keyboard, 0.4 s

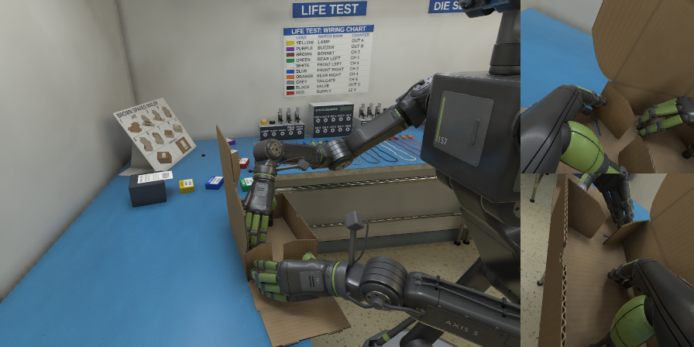R -4 450 684, -1 100 -2, -26 -2 -97, 96, tips 15 -10 123, 21 106 124, 4 109 125, -13 107 122, -27 103 103. L 32 418 526, -24 43 87, 96 1 26, 96, tips 16 13 123, 21 -105 124, 5 -108 125, -13 -106 122, -28 -104 102. Base. Camera 1365, -2 38 93, 100 4 0

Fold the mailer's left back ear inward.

R> x9 middle 0 -2 -1 L> d36 r7 s51 k11 q1 j4 x1 thumb -1 -1 0 middle 0 1 -1
